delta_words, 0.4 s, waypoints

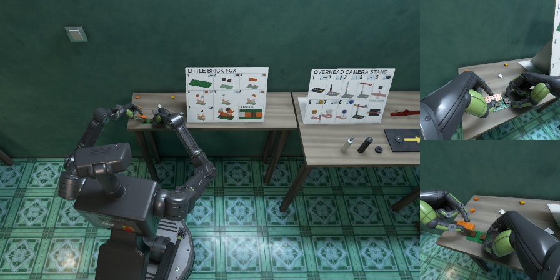R -304 1314 984, -65 76 1, 3 1 100, 7, tips 17 32 124, 16 64 125, 7 44 69, -10 41 62, -21 40 56. L -373 1282 992, 67 74 -1, -6 4 -100, 3, tips 16 -33 123, 16 -59 124, 7 -45 63, -10 -42 56, -22 -41 51. Base. Camera 2108, 0 84 55, 100 0 0

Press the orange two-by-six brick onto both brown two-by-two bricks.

R down 2 near 1 tipaway 0 close 2t499500500i500498500m500500499r500500500l500500500 L right 7 down 6 near 5 ccw 1 close 3t500495499i501504499m500500501r500500501l501500501 B500500500
